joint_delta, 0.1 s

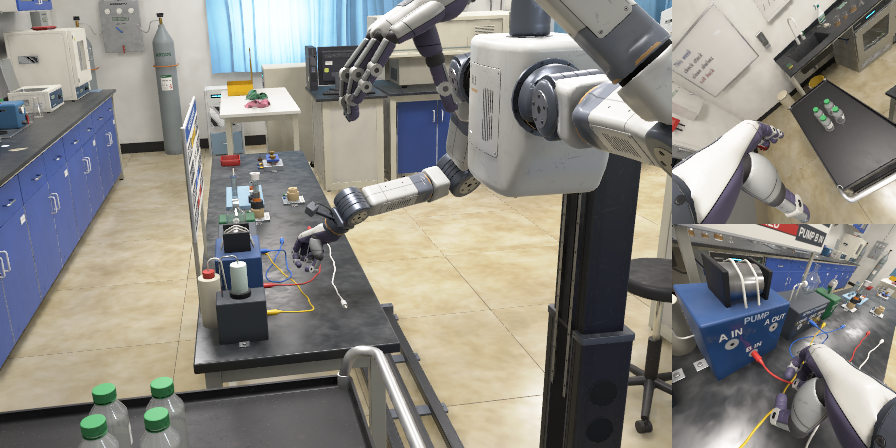R joints -11 38 -15 110 -5 -68 100, 456 -366 77, 30 17 -94, 49 -87 0, 12, tips 17 28 106, 18 66 108, 7 44 74, -10 40 66, -21 39 60. L joints -4 90 53 115 95 -101 25, 383 434 604, 0 0 -100, -100 0 0, 96, tips 15 12 123, 21 -106 124, 4 -106 125, -13 -107 122, -28 -104 102. Torso joints 906. Base. Camera 555 1208 725, -11 -94 -32, -99 13 -3

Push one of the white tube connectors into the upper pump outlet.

R432596498530566639446501t500500500i500501500m500500500r500499499l500500500 L500500500500500501500500 B500500500
